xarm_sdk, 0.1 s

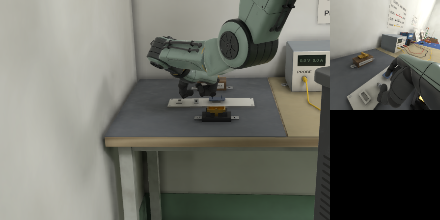R 726 -16 860, 50 -12 -86, -2 -99 13, 15, tips 22 33 129, 23 80 130, 8 52 90, -13 48 80. Camera -588 501 1300, 90 -28 -33, -31 -95 -5
arm.set_servo_cartesian([725.8, -16.4, 860.4, 171.6, -29.7, 3.2])
arm.set_gripper_position(108)
arm.move_thumb(22.3, 32.5, 128.9)
arm.move_index(23.3, 80.4, 130.3)
arm.move_middle(8.0, 52.1, 89.7)
arm.move_ring(-13.2, 48.3, 79.6)

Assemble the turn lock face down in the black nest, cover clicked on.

arm.set_servo_cartesian([737.7, -15.6, 852.8, 173.0, -32.8, -5.0])
arm.set_gripper_position(112)
arm.move_thumb(22.4, 31.6, 129.0)
arm.move_index(23.3, 80.4, 130.2)
arm.move_middle(8.0, 52.2, 89.8)
arm.move_ring(-13.2, 48.3, 79.7)
